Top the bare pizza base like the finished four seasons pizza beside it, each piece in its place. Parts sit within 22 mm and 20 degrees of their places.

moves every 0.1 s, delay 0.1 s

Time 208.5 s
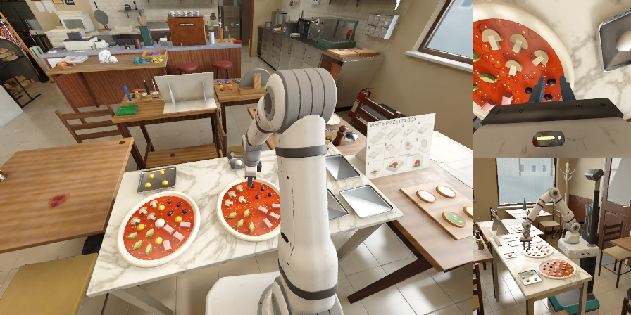C542 R512657387500600500508500600034e524531323

R444490510500499500500
R439491512
R438493512
R438494512
R437496512
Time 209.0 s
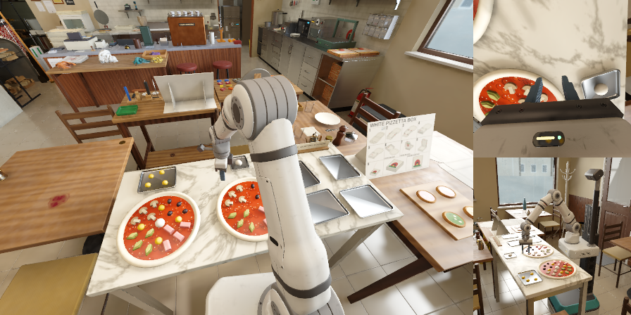C542 R480652393500600500507500600039e509536326

R437498512501499501500
R438501512
R438502511500499500500
R438504512
R437506512
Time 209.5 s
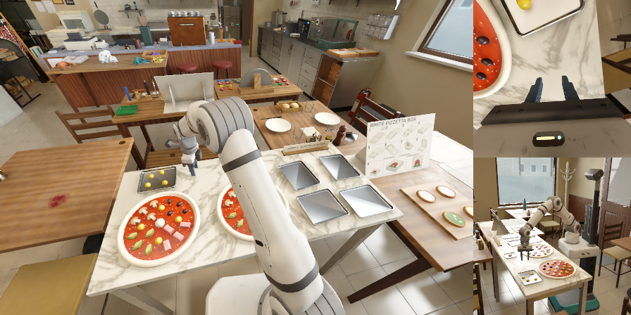C542 R446653400501600500506500600039e491550332

R438507512500499501500
R439508512
R443509511
R449509510
R462506508
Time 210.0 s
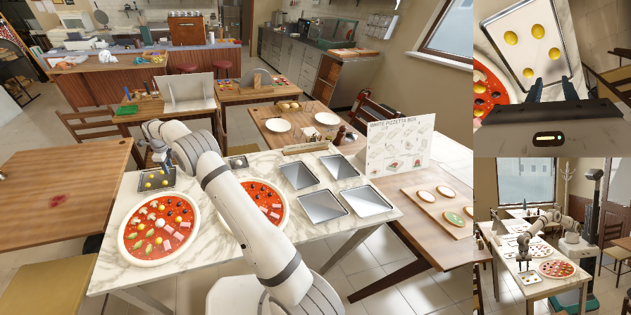C542 R415657406501600499505501600039e473577338

R475505505501500501500
R488505503
R496506501
hold
R500501500
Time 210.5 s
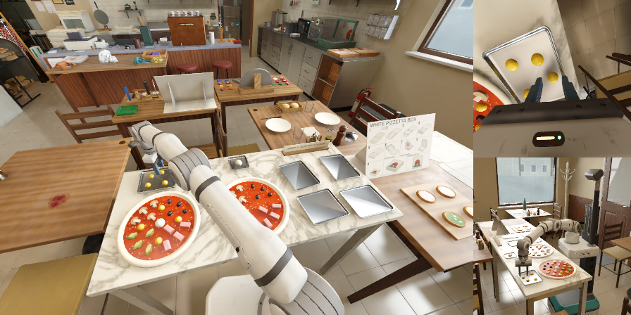C542 R408660408500600500505500600039e469587339

hold
hold
R495497495
R489495490
R483496485
R480499483
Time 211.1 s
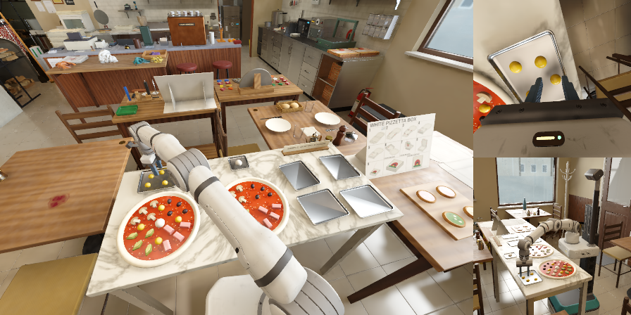C542 R404659405500600500505500600039e467588337

R483501484
R488502489
R494502495
R498503498
hold
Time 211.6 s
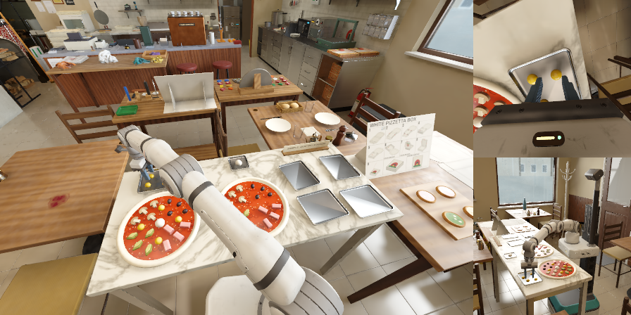C542 R398660399500600500505500600039e464589335

hold
hold
hold
R498501505501500501500
R497502509
R498508506501500501500
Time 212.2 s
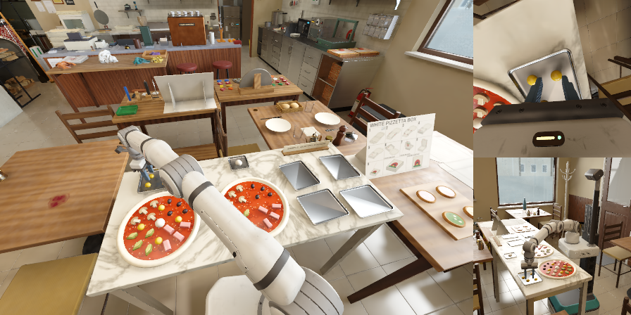C542 R397660401499600501505499600039e463593336

R499511502
R500509499
R500506500
R500503500
hold
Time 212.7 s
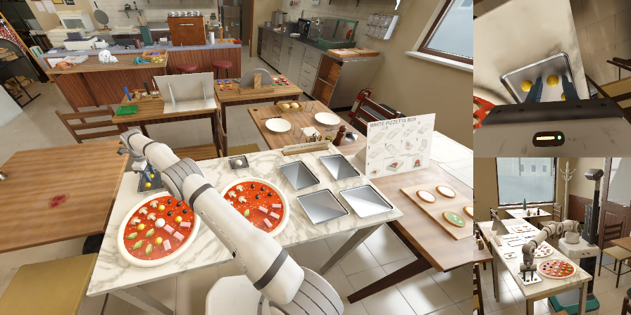C542 R397664402499600501505499600039e463594336

R500500500500500500485
hold
hold
hold
hold
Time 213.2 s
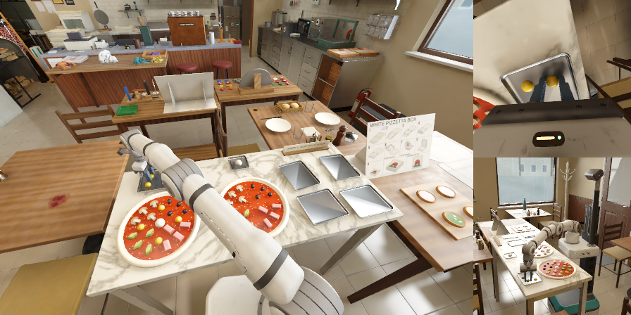C542 R397664402499600501505499600025e463594336

hold
R500500500
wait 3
R500496500
R500492500
R500486500
R502482499
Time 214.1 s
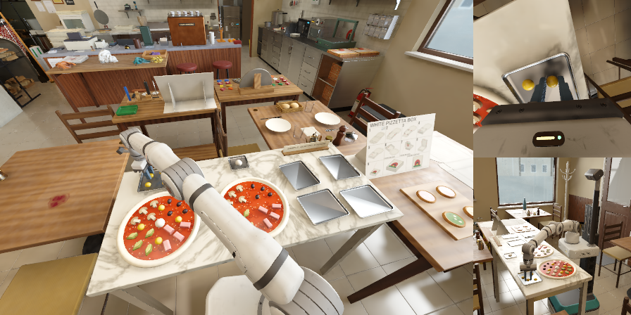C542 R397661402499600501505499600024e463593336

R510480498499499499500
R521480496
R534482494499500499500
R544484490
R552488489
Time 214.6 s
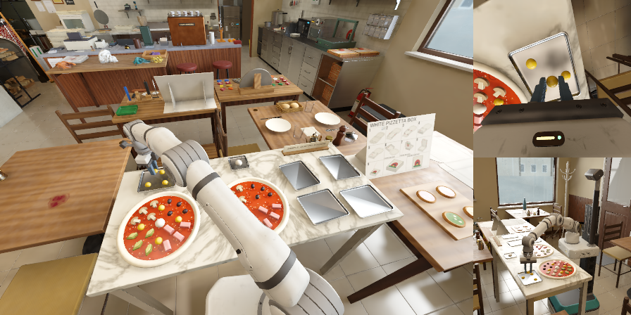C542 R410652399500600500504500600024e472570333

R557492488
R559495488
R558496488
R558497488
R558498488
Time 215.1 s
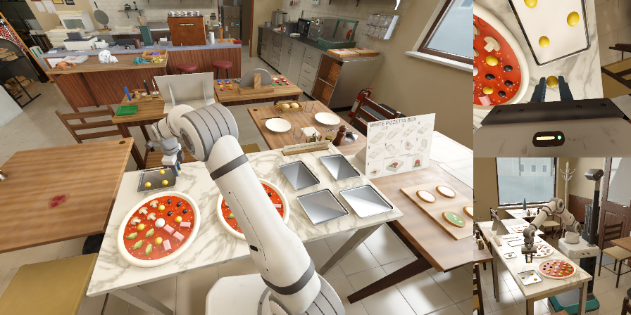C542 R441649392499600501504499600024e490545326

R558499488
R558500488
R557501489
R557501489
R558502488
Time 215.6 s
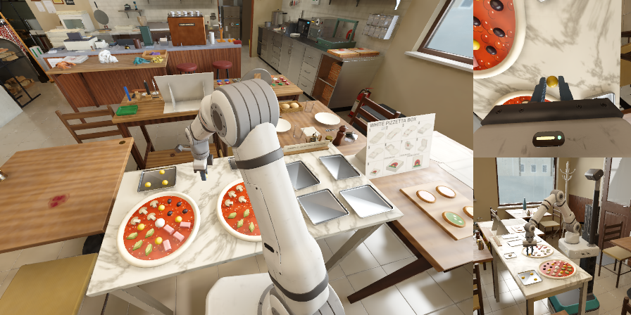C542 R472649386499600500505500600024e507533320

R558502488
R557503489
R556504489499500499500
R552504489
R546503491
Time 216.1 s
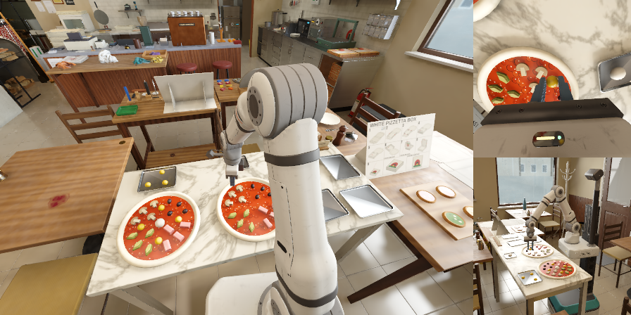C542 R503651379499600500505500600024e521527316

R535503493
R524502496
R512504498
R503506499
R500505500
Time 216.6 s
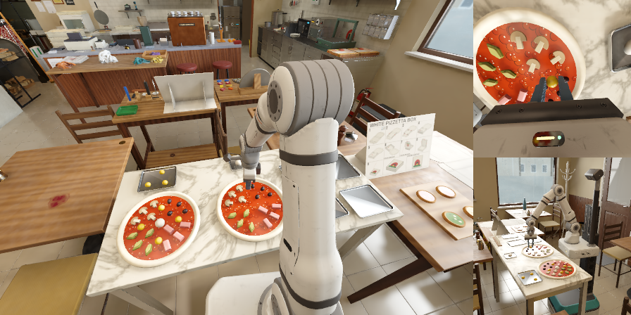C542 R514653377500600500505500600024e525526315

hold
hold
hold
R500508500
R500517500
R500521500
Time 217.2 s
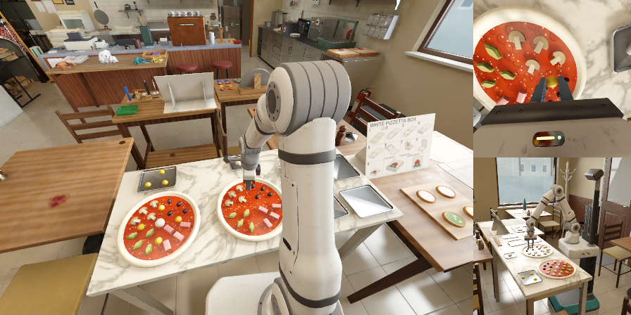C542 R514656377500600500505500600024e525528318

R500519500
R500513499
R500507499500499500508
R500503500
hold
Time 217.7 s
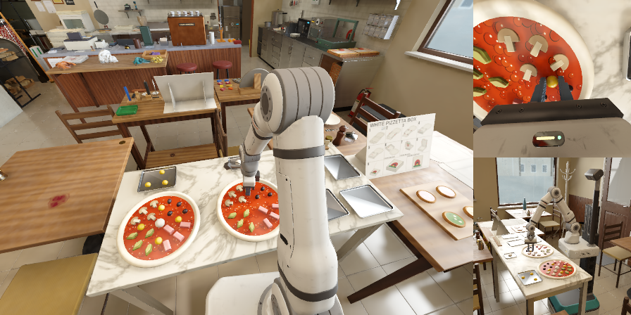C542 R514663377500600500504500600031e524530322

hold
hold
hold
R500491500
R498484500500501500500
R490485502501504500500
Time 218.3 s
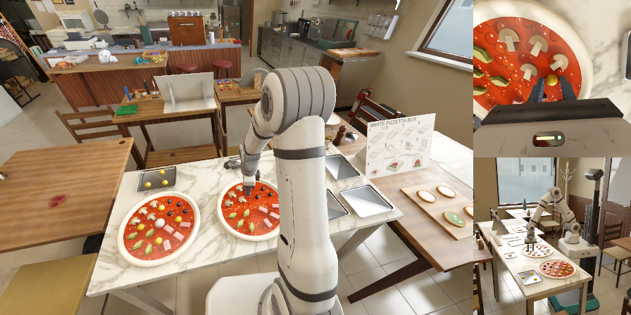C542 R514660377500600500504500600032e524529320

R479490506500508500507
R465491510500513500500
R455491513500516500500
R448490514500518500500
R443491516500520501500
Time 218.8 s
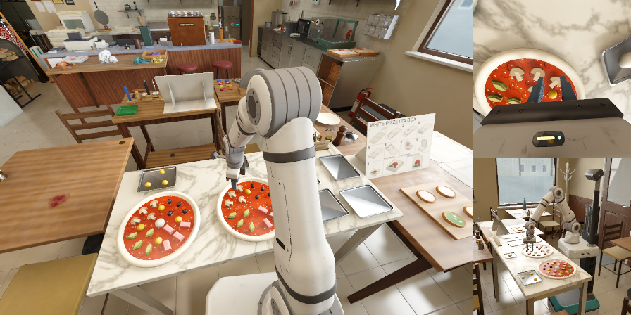C542 R494655383501600500529500596032e516531321

R442493517500521501500
R442494517500520501500
R442496516501520501500
R441498516501521500500
R441500516500521500500
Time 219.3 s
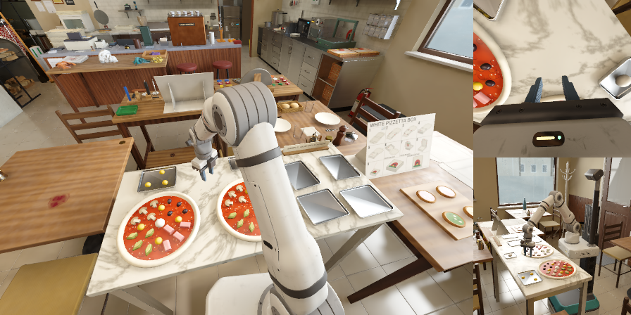C542 R462652392501600500563499578039e500540326

R442502516500520501500
R442504516500520501500
R442505517501521501500
R441508517501521501500
R443508516500520501500
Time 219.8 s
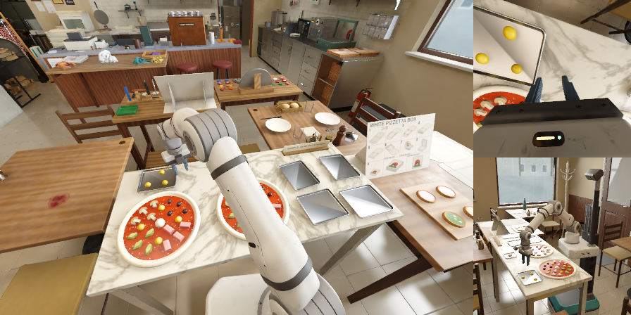C542 R431654401501600500588500548039e483559334

R447508515500518501500
R453508514501516501500
R464507511501513501500
R476505507501509501500
R488505504500505501500
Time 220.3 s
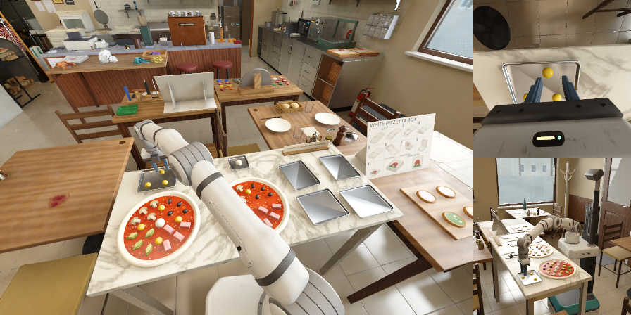C542 R409658408500600500597500523039e470585339

R496505501
R500504501
hold
hold
hold
R500499500500500500495
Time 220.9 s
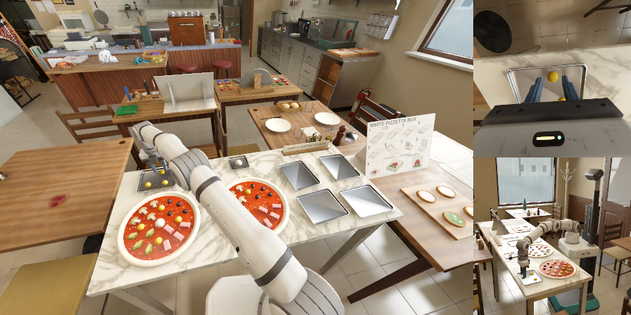C542 R408660408500600500598500522039e469588340

hold
hold
hold
R501500499
R501501499
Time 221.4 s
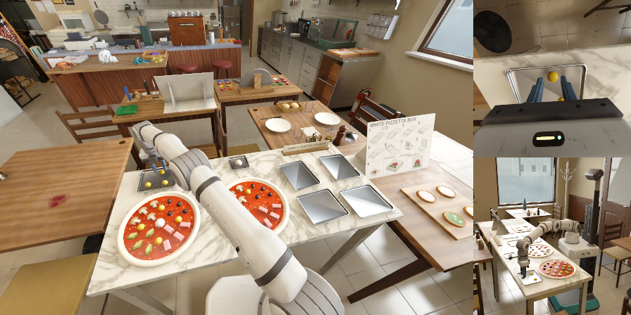C542 R408660408500600500598500522034e469588339

R502502498
R501507499
R500511499
R500510500
R500506500
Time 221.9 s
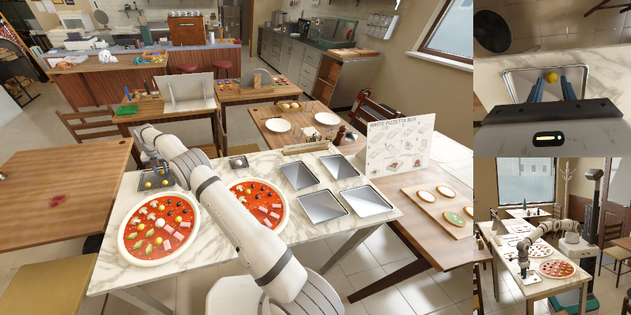C542 R408664408500600499598500522034e469588339

R500502500
hold
R500500500501500500490
hold
hold
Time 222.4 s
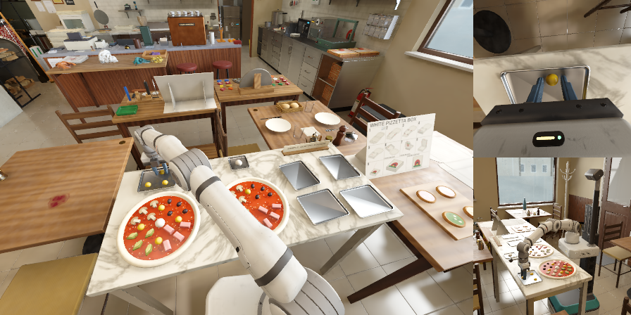C542 R408664408500600500598500522032e469588339

hold
hold
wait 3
R501496499
R501492499
R500486500
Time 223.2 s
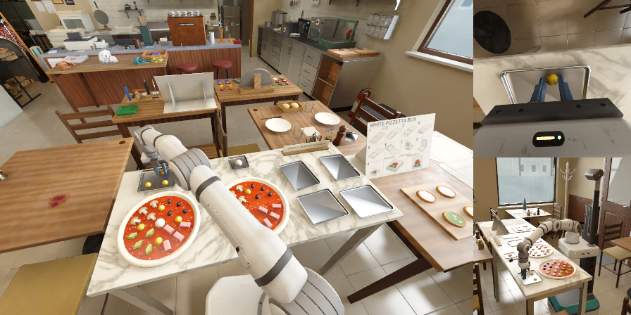C542 R408664408500600500598500522025e469586339

R501482500
R509479495
R519479489
R530481483
R539485478
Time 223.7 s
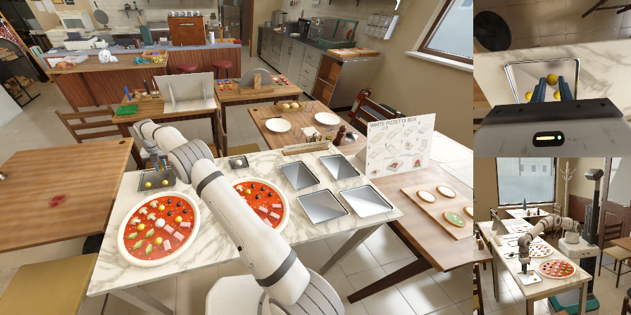C542 R414654405500600501598500522025e475570335

R546488475
R551491473
R552494471499500499500
R552496471
R552498471
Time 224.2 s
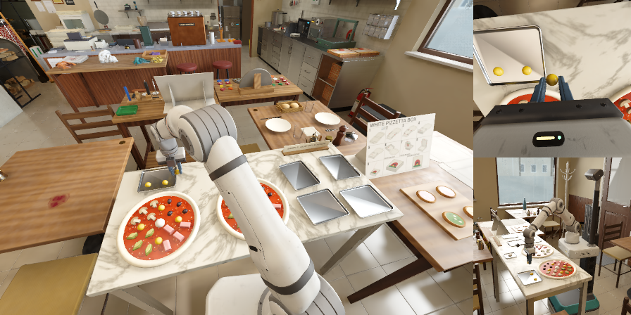C542 R439649390500600501598500521025e491543324

R552499471
R551500472
R551501472
R551502471
R552502471
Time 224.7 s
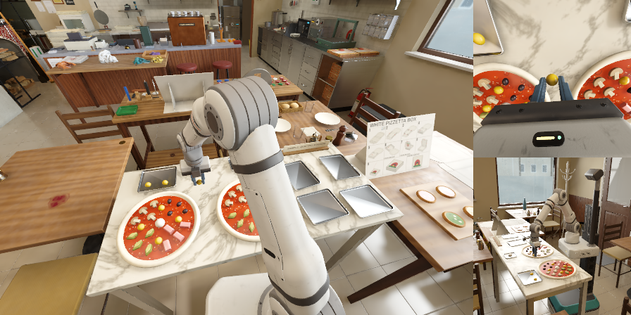C542 R467649375500600500598500521025e506529313

R552503472
R550504473
R546504475
R541504477
R531503483
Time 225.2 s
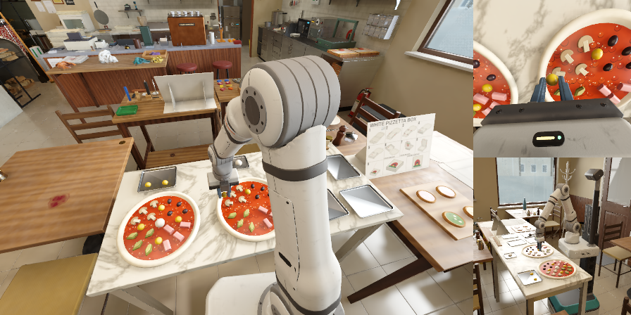C542 R493651360500600500598500521025e519521303

R521503488
R510504494
R503506498
hold
R500502501500499500500
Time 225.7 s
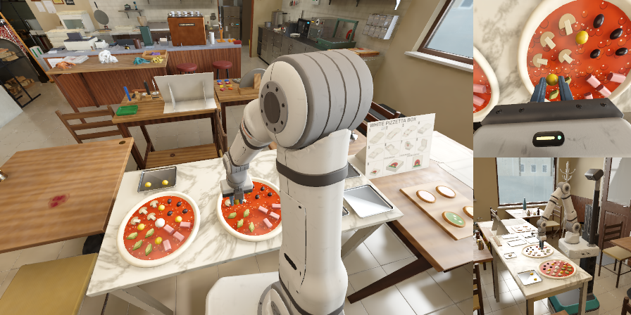C542 R501653355500600500598500521025e521521303

hold
hold
hold
R499508499
R499517499
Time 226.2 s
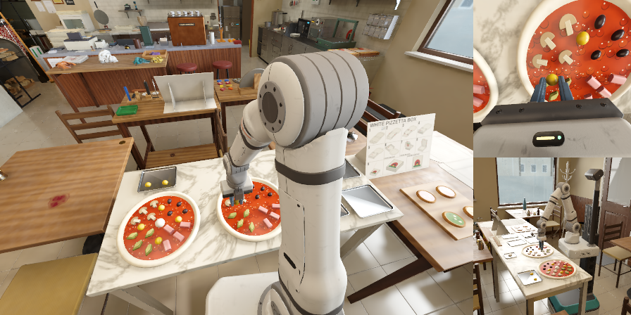C542 R501655355500600500598500522025e520521304

R499520499
R500518499
R501513499
R500508500500500500507
R500504500
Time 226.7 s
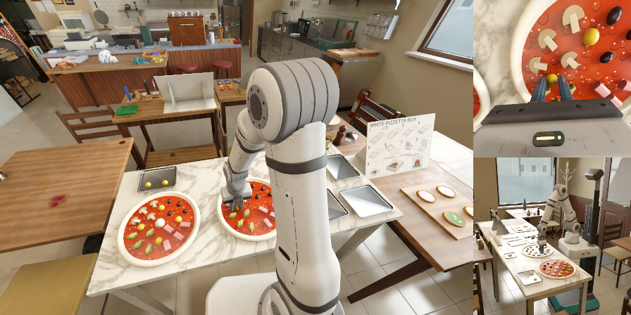C542 R501663355500600500598500522025e518525310

hold
hold
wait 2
R500491500
R498484501
R490484503500497500500
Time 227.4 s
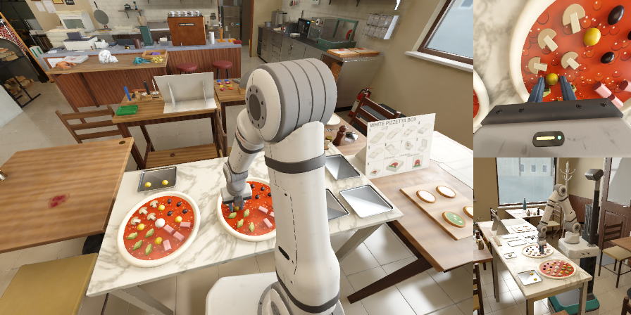C542 R501661355500600500598500522032e519523308

R479489506500492500510
R466491510500487500500
R457491513499484500500
R449491515500482500500
R445492517500480500500
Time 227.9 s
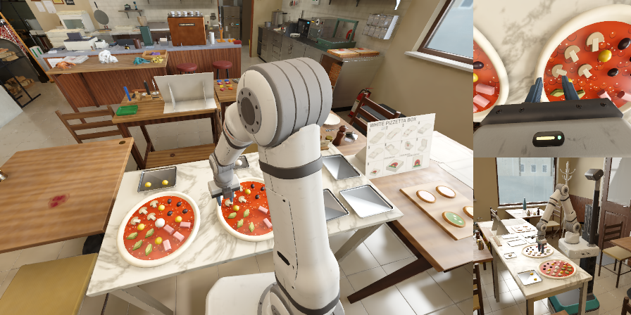C542 R485655360500600500591500542042e511525309

R443493517500480500500
R443494517500480500500
R443496517500480501500
R443498517500480501500
R444500517500480501500
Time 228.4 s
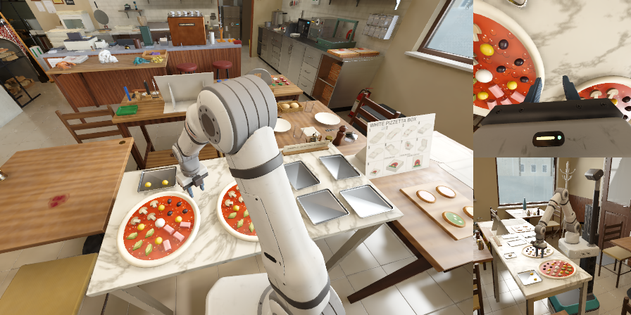C542 R454652370500600500569500573042e496534315

R443502517500480500500
R443504517500480500500
R443505517500479501500
R444507518500479501500
R445508517501480500500
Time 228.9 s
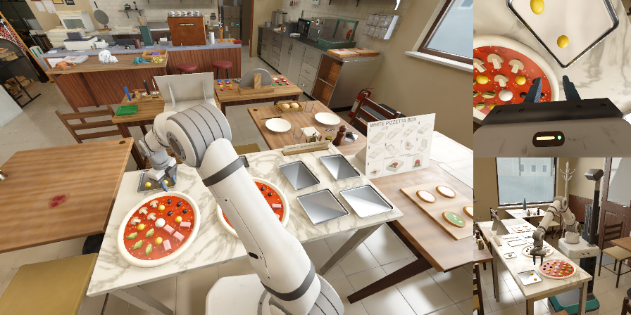C542 R423653379500600499536500593042e478552323

R448509516501482500500
R454508514500484501500
R466506511500488501500
R477505508501492501500
R488505504501495501500
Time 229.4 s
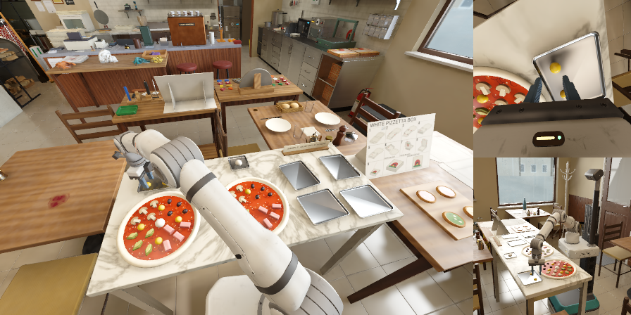C542 R400658387501600500507500600042e465573328

R496506501
R500504500500500500500
hold
hold
hold
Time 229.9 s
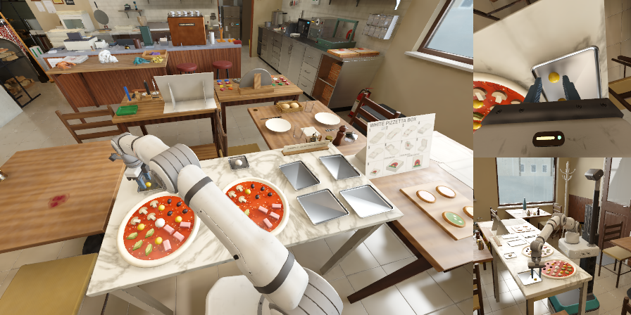C542 R397660388500600500504500600042e464575328

R501501502
R501503503
R501507502
R501510501
R500510500
R500506500
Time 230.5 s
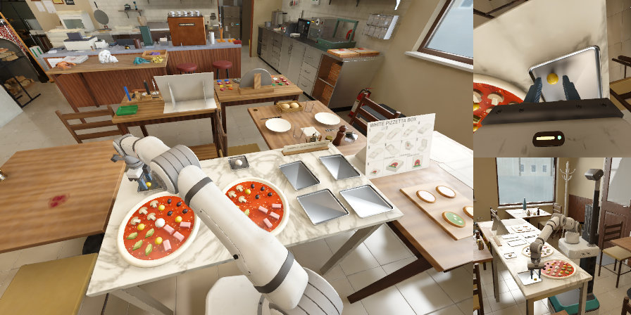C542 R398663388500600500504500600042e464577329

R500502500
hold
R500500500500500500483
hold
R500500499
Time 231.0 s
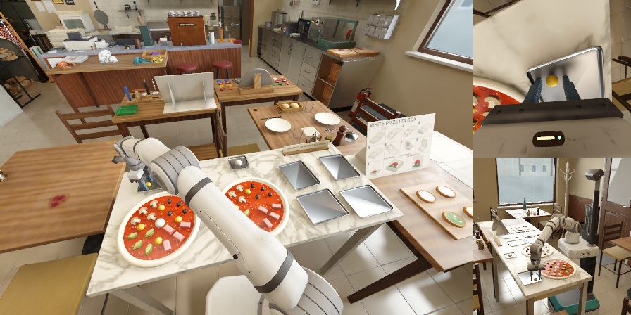C542 R398664389500600500504500600037e464578329

hold
R500500500
hold
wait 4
R500496500
R500492500
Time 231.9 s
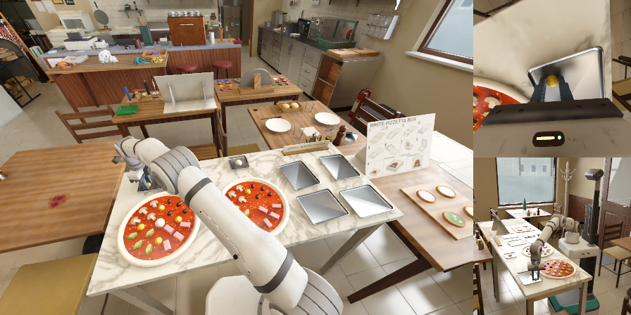C542 R398664388500600500504500600025e464578329

R500486500
R502482499
R511479496
R523480492
R536482487
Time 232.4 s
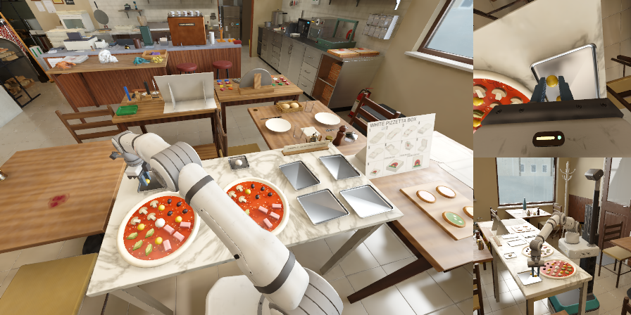C542 R401656387500600500504500600025e468568327

R547485483
R555488481
R559491479
R561494478
R562496478
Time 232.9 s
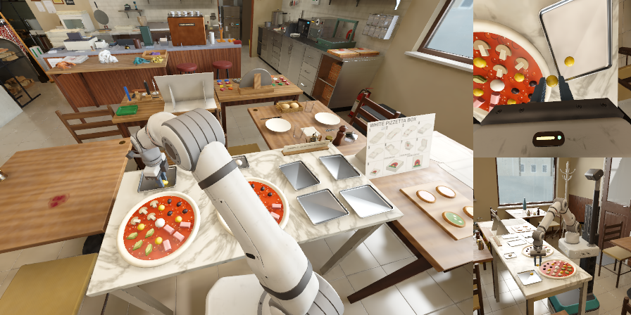C542 R428650377500600501505499600025e486542318

R562497478
R561498478
R561499478
R561500478
R561501478
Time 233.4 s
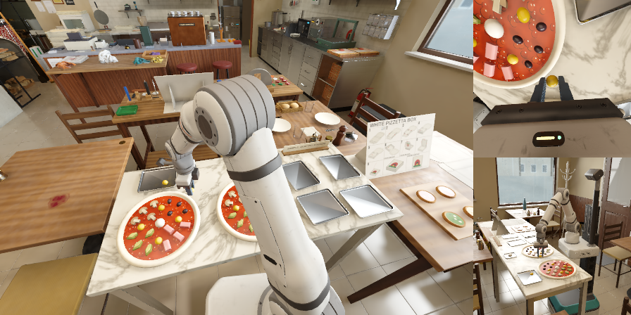C542 R461648365500600501505499600025e505527308

R561501478
R562502479
R562503479
R561503479
R560503479
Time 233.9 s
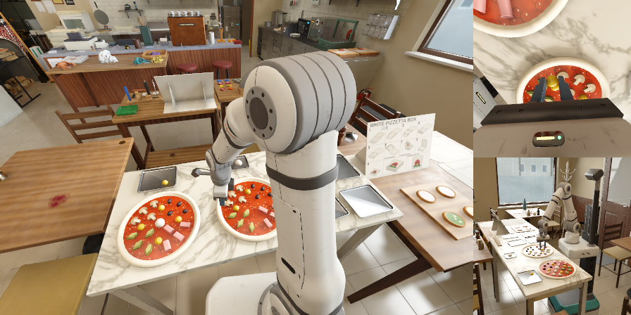C542 R494650353499600501505499600025e521519297

R556504480
R549504483
R537503488
R525502492
R513504496
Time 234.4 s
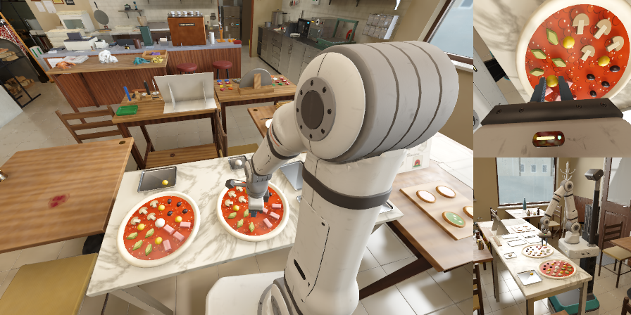C542 R520652343499600501505499600025e530516291

R504506500
R500505501
hold
hold
hold
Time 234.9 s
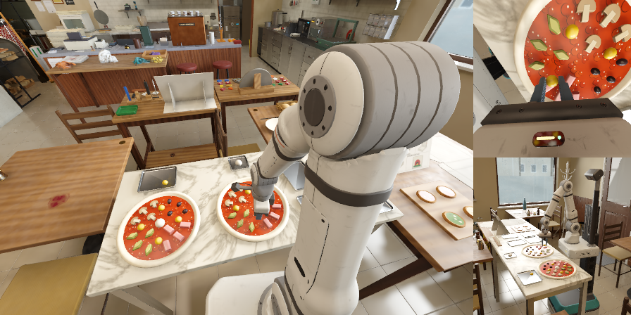C542 R522653343500600500505500600025e530517293

hold
R501508499
R502517499
R501521500
R500519500
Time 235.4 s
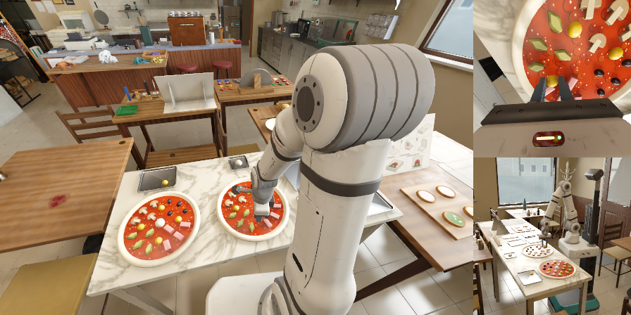C542 R522659342500600500505500600025e529519299

R500513500500499500500
R500507500500499500507
R500503500
hold
hold
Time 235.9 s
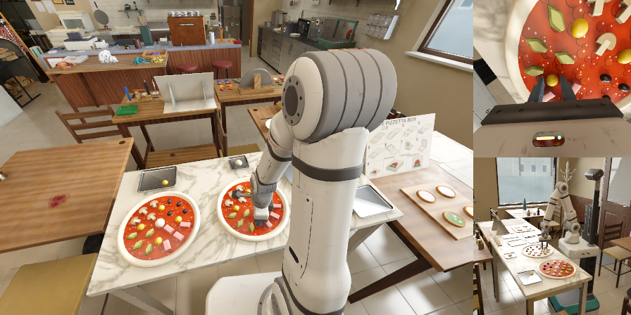C542 R522663343500600500504500600032e528520304

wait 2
R500492500
R499484501500501500500
R490484504500504500500
R479489509500506500510
R466492516499509500500
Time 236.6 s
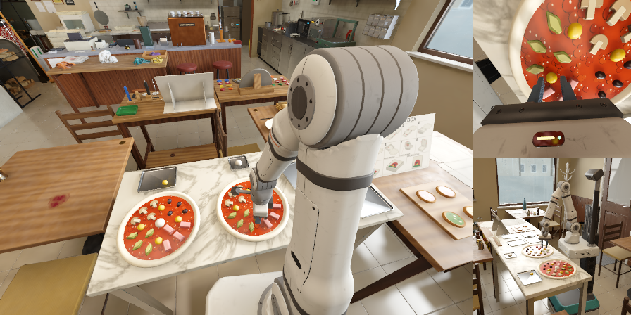C542 R519658344500600500508500600032e527519299

R456491520500513501500
R448491523500515501500
R444491525500516500500
R442493526500516500500
R441494526500517501500
